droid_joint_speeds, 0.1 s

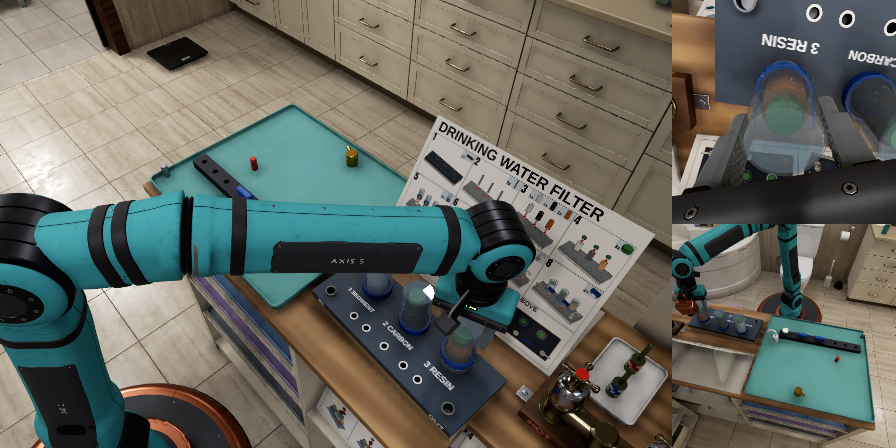R joints 49 7 95 0 78 -54, 491 -503 129, -1 0 -100, -9 100 0, 55. Camera 48 -571 844, 55 38 -74, 54 -84 -3

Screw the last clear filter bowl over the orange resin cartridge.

[0.00, 0.00, 0.00, 0.00, 0.00, 0.00, 0.59]
